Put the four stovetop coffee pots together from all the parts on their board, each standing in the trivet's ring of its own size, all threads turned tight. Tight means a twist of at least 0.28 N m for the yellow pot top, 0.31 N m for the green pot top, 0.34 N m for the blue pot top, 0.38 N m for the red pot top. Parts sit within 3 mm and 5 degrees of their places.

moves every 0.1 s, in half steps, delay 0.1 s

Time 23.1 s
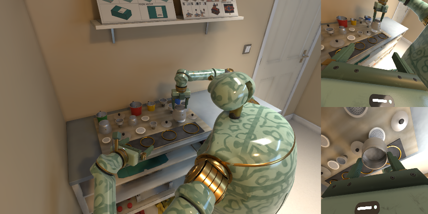C532 R534660495499600501599501512071e604609509 L480638393540531586591500458110e480634278

R576524447
R568536455
R549540466
R528536479
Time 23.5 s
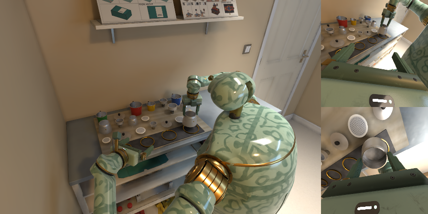C532 R550666485499600501599501512071e617613508 L480638393540531586591500458110e480634278

R514522491
R505506496
hold
hold
R496500495499500498500
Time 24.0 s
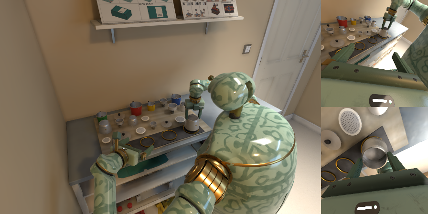C532 R552670483500600501599500512071e620616508 L480638393540531586591500458110e480634278

R493504492
R495510493
R499514496
R501514497
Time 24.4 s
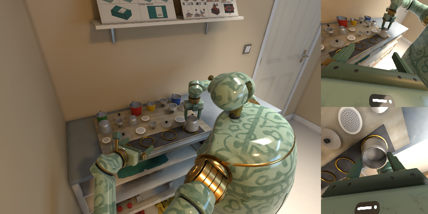C532 R551672482501600500599499512071e618616508 L479638393540531586591500458110e480634278

R502512499
R500506500
hold
R500502500
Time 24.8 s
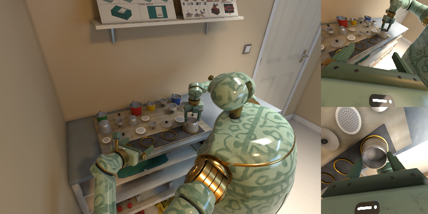C532 R551674482500600500599500512071e618617508 L480638393540531586591500458110e480634278

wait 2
R500500500
R500500500497500499515
hold
R502500499500500500500
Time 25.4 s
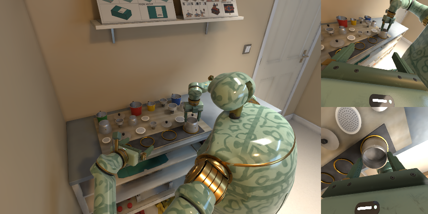C532 R551674482500600500599500512071e618617508 L480638393540531586591500458110e480634278

hold
hold
R500492500
R500484500
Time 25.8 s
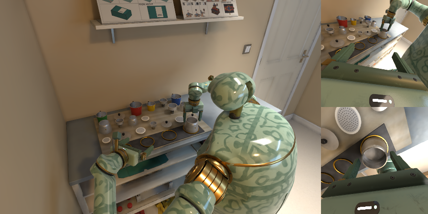C532 R551674482500600500599500512086e618617508 L480638393540531586591500458110e480634278

R500482500
R502484499
R500490500
hold
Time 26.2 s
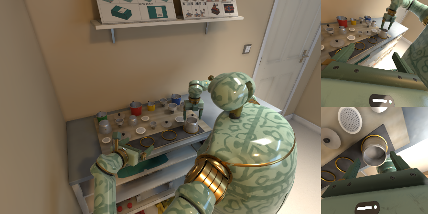C532 R551671482500600500599500512086e619616508 L480638393540531586591500458110e480634278

hold
hold
R489488517
R477480541
R463484566
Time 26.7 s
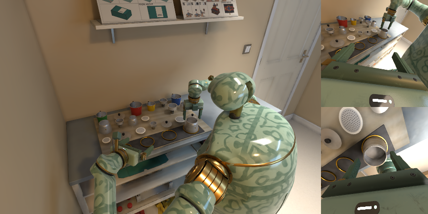C532 R551671482500600500599500512086e618615508 L480638393540531586591500458110e480634278

R454490582
R449496590
R446500595
R446506595
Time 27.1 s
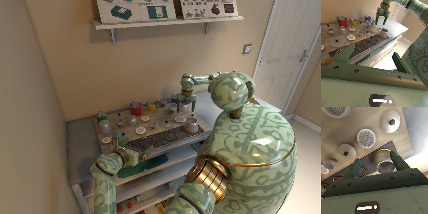C532 R541668500501600499599499512086e612614509 L480638393540531586591500458110e480634278

R446510595
R448514593
R450518588
R460522569
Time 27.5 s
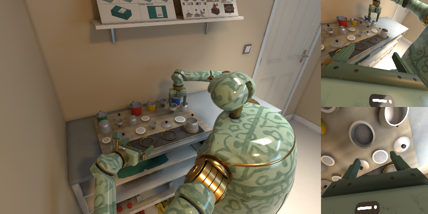C532 R529670520501600499599499512086e600613509 L480638393540531586591500458110e480634278

R473522547
R488514524
R497504508
hold
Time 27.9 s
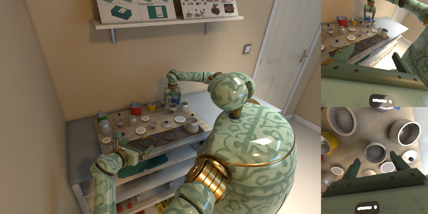C532 R522674531501600499599499512086e590615508 L479638393540531586591500458110e480634278

hold
R504500500501500502500
R508502503501500504500
R505508502
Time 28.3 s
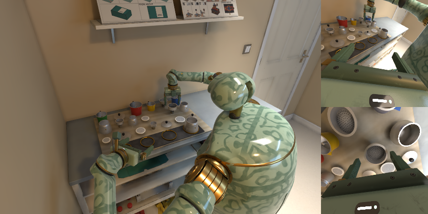C532 R522674531501600500599499512086e591615508 L480638393540531586591500458110e480634278

R502512499
R500512500
R500508500
R502504499
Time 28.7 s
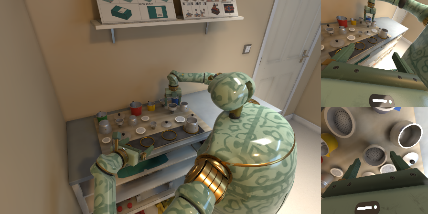C532 R523676532499600500599501512086e592617508 L479638393540531586591500458110e480634278

hold
hold
R500500500500500500460
R500500500500500500460
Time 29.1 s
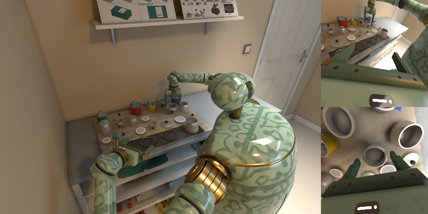C532 R523677532499600500599501512086e592617508 L480638393540531586591500458110e480634278

R502498499500500500460
R501498497500500500490
R500498500500500500490
R500500500500500500490
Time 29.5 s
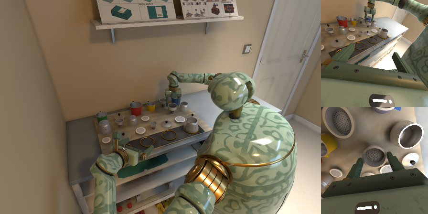C532 R523677532499600500599501512070e592617508 L480638393540531586591500458110e480634278

hold
hold
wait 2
R502474499
R504448494
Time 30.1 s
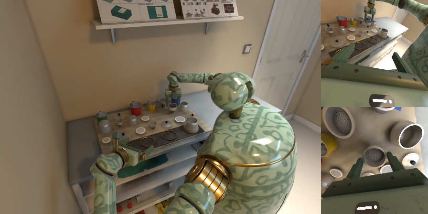C532 R523677532499600500599501512070e592617508 L480638393540531586591500458110e480634278

R514430475
R527426453
R539432434
R547446420
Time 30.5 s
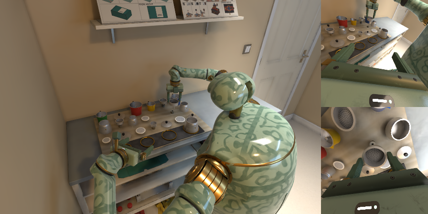C532 R525666528499600501599501512070e597611508 L479638393540531586591500458110e480634278

R550456412
R553464409
R554472407
R554480407
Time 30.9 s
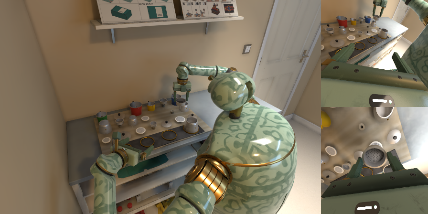C532 R536654509499600501599501512070e609608508 L480638393540531586591500458110e480634278

R554492407
R553506409
R542536426
R529562448
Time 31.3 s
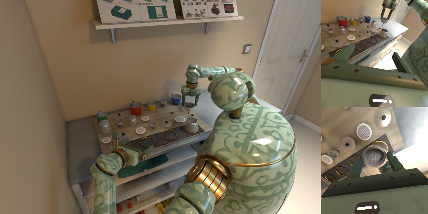C532 R548652489499600501599501512070e618609507 L480638393540531586591500458110e480634278

R515566473
R505552492
R501530497
hold
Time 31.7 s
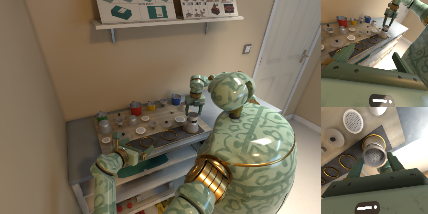C532 R552665482499600500599501512070e620614508 L480638393540531586591500458110e480634278

hold
hold
hold
R497510499501500497500
R495520498501498497500
